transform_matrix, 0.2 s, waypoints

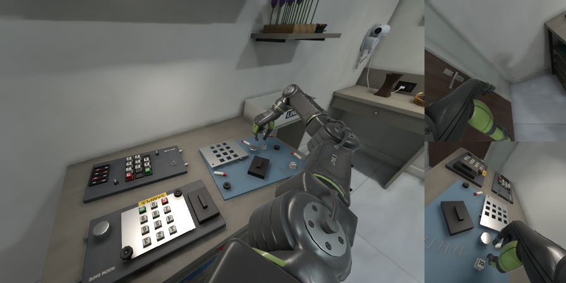R 236 -693 73, 1 1 -100, 73 68 1, 11, tips 15 28 124, 15 66 126, 6 43 74, -10 41 67, -21 39 60. L 384 443 227, 0 0 -100, -100 0 0, 96, tips 15 12 123, 21 -106 124, 4 -106 125, -13 -107 122, -28 -104 102. Base. Head -54 35. Camera 70 -73 476, 48 -66 -58, -81 -58 0
right matrix: -0.682 0.731 0.006 0.236 0.731 0.682 0.006 -0.693 0.000 0.009 -1.000 0.073; gripper: 0.011; thumb: 0.015 0.028 0.124; index: 0.015 0.066 0.126; middle: 0.006 0.043 0.074; ring: -0.010 0.041 0.067; little: -0.021 0.039 0.060
left matrix: 0.001 -1.000 0.000 0.384 -1.000 -0.001 -0.001 0.443 0.001 0.000 -1.000 0.227; gripper: 0.096; thumb: 0.015 0.012 0.123; index: 0.021 -0.106 0.124; middle: 0.004 -0.106 0.125; ring: -0.013 -0.107 0.122; little: -0.028 -0.104 0.102
base: 0.000 0.000 0.000
head: -0.948 0.614

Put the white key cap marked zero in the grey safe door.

right matrix: -0.678 0.735 0.000 0.220 0.735 0.678 0.002 -0.711 0.001 0.001 -1.000 0.061; gripper: 0.012; thumb: 0.016 0.029 0.124; index: 0.016 0.065 0.125; ring: -0.010 0.041 0.066
left matrix: 0.000 -1.000 -0.001 0.384 -1.000 0.000 -0.001 0.443 0.001 0.001 -1.000 0.227
